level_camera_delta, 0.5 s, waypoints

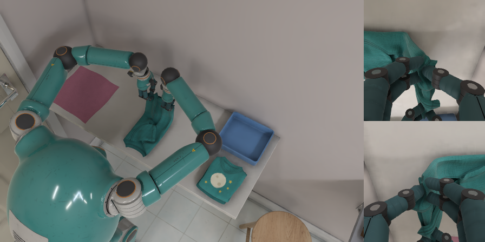R -41 1347 890, -1 99 13, -53 11 -84, 0, tips 0 -9 143, 12 8 144, -12 8 145. L -131 1345 938, 14 99 4, 52 -10 85, 0, tips 0 6 142, 12 -8 144, -12 -8 144. Base. Camera 2280, 0 86 51, 100 -1 0

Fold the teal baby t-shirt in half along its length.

R472488455506500496499t500526484i500481490m500478489 L471488455506500497500t500477485i500519490m500520489 B500500500
